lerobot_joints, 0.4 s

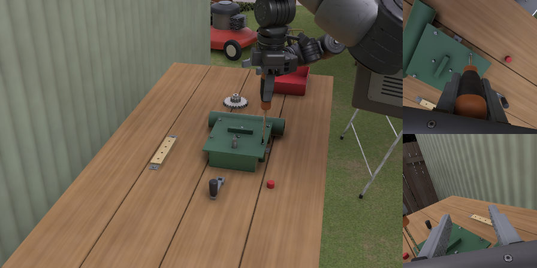R joints 49 55 -91 110 17 15 -125, 499 -125 192, 40 92 0, 92 -40 0, 54. L joints 118 -5 -121 121 -50 8 -111, 382 29 200, 3 2 -100, -61 79 0, 29. Torso joints 803. Base. Camera -101 1060 721, 48 -73 -49, -84 -54 -1
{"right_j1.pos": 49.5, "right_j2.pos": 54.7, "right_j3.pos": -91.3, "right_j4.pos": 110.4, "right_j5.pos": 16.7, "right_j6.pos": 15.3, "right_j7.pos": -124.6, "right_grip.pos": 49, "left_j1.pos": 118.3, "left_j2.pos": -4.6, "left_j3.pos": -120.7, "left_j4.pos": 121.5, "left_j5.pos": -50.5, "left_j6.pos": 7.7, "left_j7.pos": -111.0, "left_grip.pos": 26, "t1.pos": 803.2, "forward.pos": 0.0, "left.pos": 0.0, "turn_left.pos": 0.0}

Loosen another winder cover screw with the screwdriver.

{"right_j1.pos": 49.4, "right_j2.pos": 54.7, "right_j3.pos": -91.3, "right_j4.pos": 110.4, "right_j5.pos": 16.8, "right_j6.pos": 15.4, "right_j7.pos": -124.6, "right_grip.pos": 49, "left_j1.pos": 116.9, "left_j2.pos": -4.2, "left_j3.pos": -119.4, "left_j4.pos": 120.3, "left_j5.pos": -52.6, "left_j6.pos": 9.2, "left_j7.pos": -76.8, "left_grip.pos": 0, "t1.pos": 803.7, "forward.pos": 0.0, "left.pos": 0.0, "turn_left.pos": 0.0}
